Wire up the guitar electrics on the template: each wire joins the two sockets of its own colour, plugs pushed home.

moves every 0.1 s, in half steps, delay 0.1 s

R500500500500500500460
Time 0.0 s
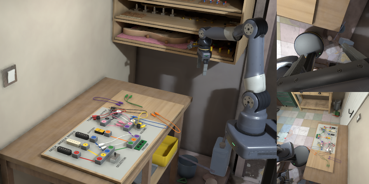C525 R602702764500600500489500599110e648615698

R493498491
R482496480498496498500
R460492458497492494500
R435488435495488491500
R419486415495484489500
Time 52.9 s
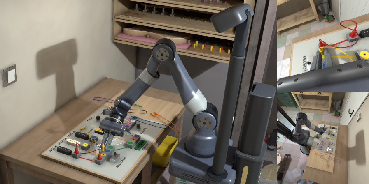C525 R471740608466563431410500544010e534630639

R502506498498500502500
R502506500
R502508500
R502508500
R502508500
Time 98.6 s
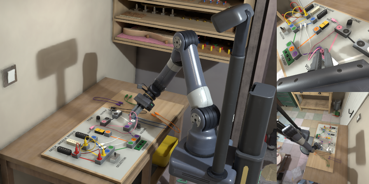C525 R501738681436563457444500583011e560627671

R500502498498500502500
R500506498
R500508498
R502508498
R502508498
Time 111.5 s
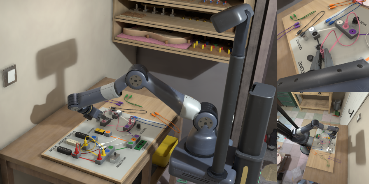C525 R466742683555564554570499429011e506662640

R502520500
R502522500
R502526500
R504528500
hold
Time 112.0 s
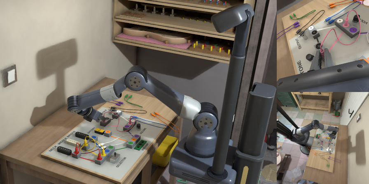C525 R466745683556563554570499429011e505664640

hold
R504514500
R504508500
R504504500
R504502500
hold
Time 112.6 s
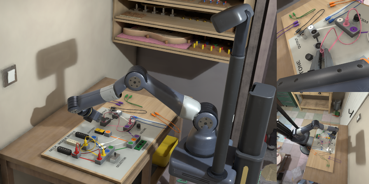C525 R466745683555563554571499429011e505664640

hold
R502502500498500502510
R502502500498500500506
hold
hold
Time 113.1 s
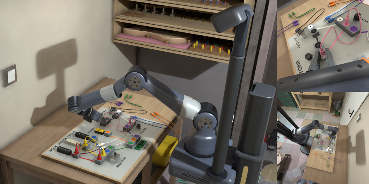C525 R466746683555564554571498429017e505664640

R500492498
R493482491
R486458484
R482428480500500502503
R488418481494498503500
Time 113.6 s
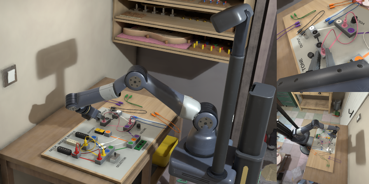C525 R463739680555564553571498429017e506663639

R500430484481496506500
R506454483469494511500
R511480475456492515500
R511496469450490521500
R512500467447492527500
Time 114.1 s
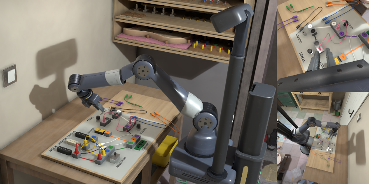C525 R463726674545582536575487435020e514650639

R512500465447494529500
R512500467451496529500
R512500467454500531500
R512498465456504534500
R512498465458506534500
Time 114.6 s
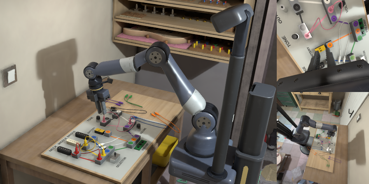C525 R465726664518598495582482446020e528636645

R512498465462510532500
R512498467467514531500
R512498467469516531500
R512498467471518531500
R512498467475520529500
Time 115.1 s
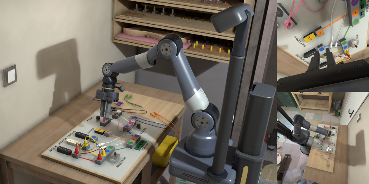C525 R468726655486592463580488441020e541627648

R512498465479522526500
R512496465481524524500
R510496467485524525500
R510498467490524521500
R511504469492524517500
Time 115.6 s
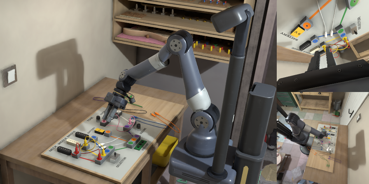C525 R471726646455577455566495425020e551621646

R511514471494522515500
R509530477499516512500
R505552487499510506500
R505564494500506502500
R502566498
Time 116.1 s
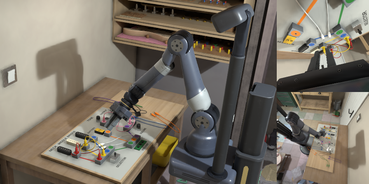C525 R473735640441571461554499416020e551621644

R502556498
R502538500
R502520500
hold
hold
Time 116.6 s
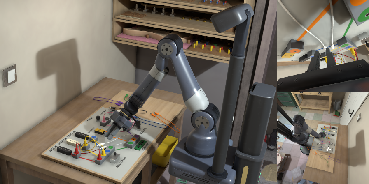C525 R473746640441571462554499416020e541627648

hold
hold
hold
R500498502
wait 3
R495500493
R487502487
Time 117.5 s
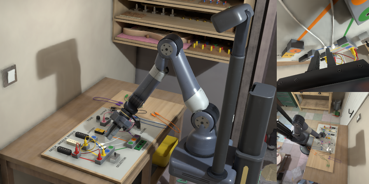C525 R473746640441571462554499416020e541627648

R480506478
R475508473
R476508477
R486508484
R495514493500500502500
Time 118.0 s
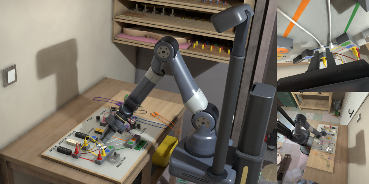C525 R467748634441572462554499416020e537629645

R500518498
R502516500
R502510500
hold
R502502502
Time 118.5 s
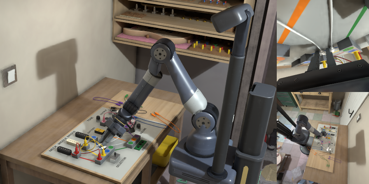C525 R467752633441571462554500416020e533632645

R502502502500500500480
hold
hold
hold
R500502500
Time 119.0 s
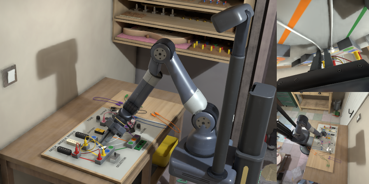C525 R467752634441571462554499416010e533632646

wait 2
R500484500
R500464500
R502444500
R502432500
R502414502
R502400504
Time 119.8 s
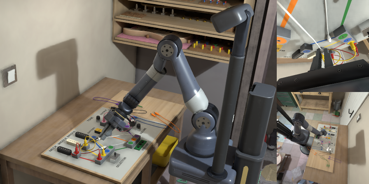C525 R466741634441571462554500416010e542625643

R504404517500498496500
R507422529501494492500
R511450547503492488500
R514474562506490485500
R515492568508488481500
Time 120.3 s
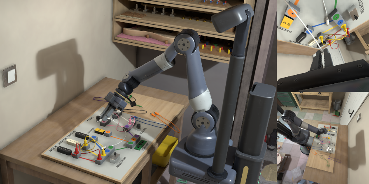C525 R467719640446574461557498418010e558618640

R515500570510486477500
R517500570515488475500
R517500570517488472500
R517500570517490470500
R517502570519492470500
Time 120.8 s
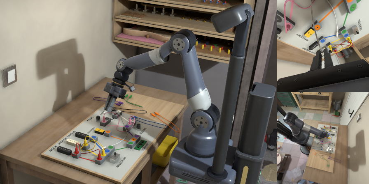C525 R471717659468588464566493425010e553621646

R517500570522492468500
R517500570524494464500
R517500570526498463500
R517500570528500463500
R517500570530502463500
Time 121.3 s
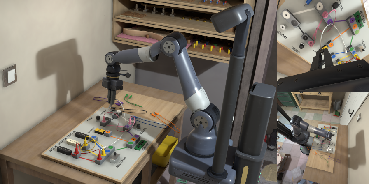C525 R475718678501598482567486427010e544626651

R517500570532504461500
R517498568534508461500
R517498568534510461500
R517500570536514462500
R517504568538516462500
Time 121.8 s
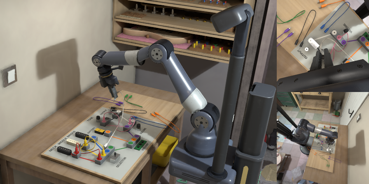C525 R480718698536593510557487419010e531637656

R516514560536516468500
R513528548531514475500
R511546531520510484500
R506562517511506491500
R503564506
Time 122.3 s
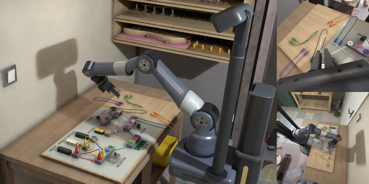C525 R483725712562573528543498410010e519653661

R502558500
R502542498
R502526498
R502510500
R502502500500500500500
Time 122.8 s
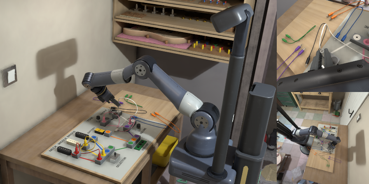C525 R483738713563572529542499409010e515659663

hold
hold
R504504498
R506510497
R504510496
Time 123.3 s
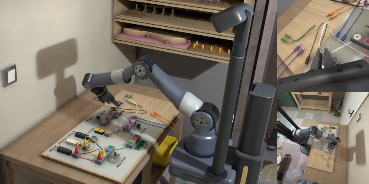C525 R483739713564572529542499409010e515659663

R502506498
R502506500
R502508500
R502508500
R502508500
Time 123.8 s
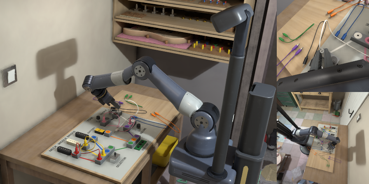C525 R484742713564572529542499409010e514660663

hold
hold
hold
R502506500
R502514500
R502518500
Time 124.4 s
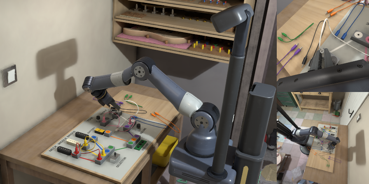C525 R484743713564571529542499409010e514661663

R502520500
R502524500
R502522500
hold
hold
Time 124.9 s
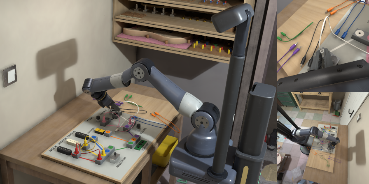C525 R484745713565570529542500409010e513663663

R502516500
R502510500
R502506500
R502504500
hold
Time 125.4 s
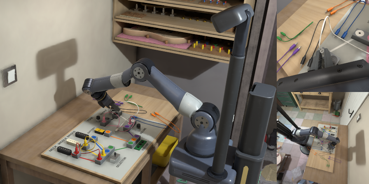C525 R484745713564571529542499409010e513662663

hold
R502504500500500502510
R502504500500500502507
hold
R502498500
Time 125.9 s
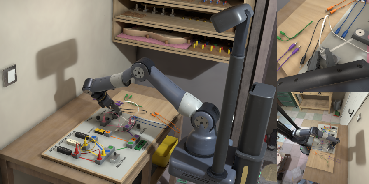C525 R484746713564571529542500409017e513662663

R498492498
R490484495
R485464492
R481436490
R483420488496498502500
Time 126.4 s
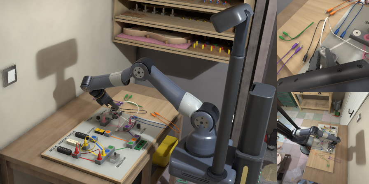C525 R481740711563572529542500409017e513662662

R493422487487496505500
R504446484475492507500
R508476479463486512500
R509496475454484517500
R509500471452482521500
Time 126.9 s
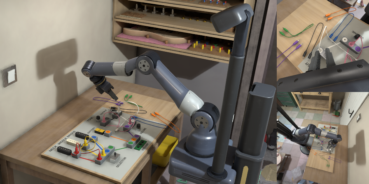C525 R480726707556582516550483415017e519652661

R507500469451482523500
R508498467453482525500
R509498469455484529500
R510498467456486532500
R509500469460486532500
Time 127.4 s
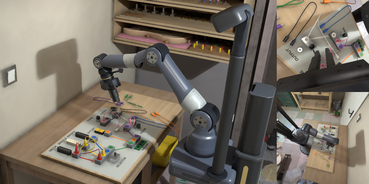C525 R482726698534593484569464438017e529643664

R507498469462488532500
R510498467464490534500
R510498467466492537500
R509498469466494537500
R507498469468496537500
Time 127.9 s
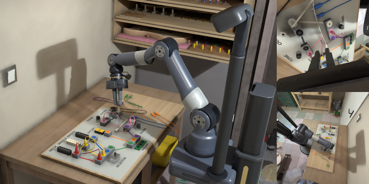C525 R483726689506589455586472457017e538637667

R507498469472500537500
R509498469476504538500
R509506471478506536500
R507518475481506530500
R506536481486504523500
